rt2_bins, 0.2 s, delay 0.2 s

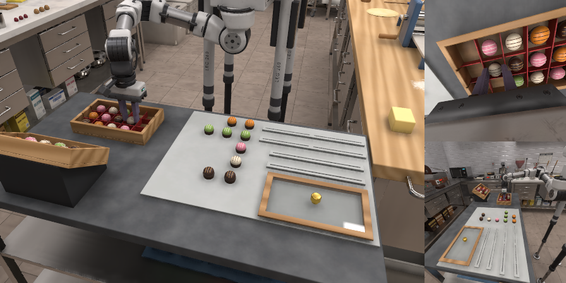R 661 -201 42, -1 0 -100, 10 -100 0, 28. Base. Camera 1403 371 603, -75 -30 -59, -37 93 0

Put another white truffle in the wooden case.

0 128 128 128 128 128 128 155 128 128 128
